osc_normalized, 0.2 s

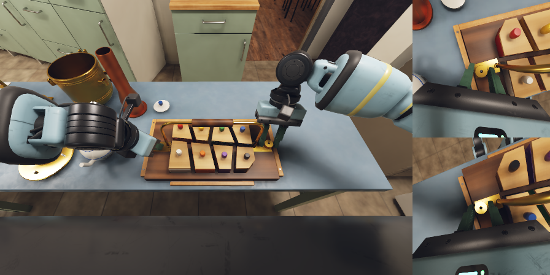R 447 -188 786, -41 5 -91, 12 99 1, 31. L 444 157 786, 37 -18 -91, -47 -89 -1, 31. Base. Head 0 58. Camera 212 0 1199, 52 0 -85, 0 -100 0

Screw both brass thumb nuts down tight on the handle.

[0.000, -0.002, 0.000, 0.002, 0.008, -0.103, 0.96, -0.002, 0.002, 0.001, 0.002, -0.001, -0.081, 0.99, 0.000, 0.000, 0.000, 0.000, 0.000]
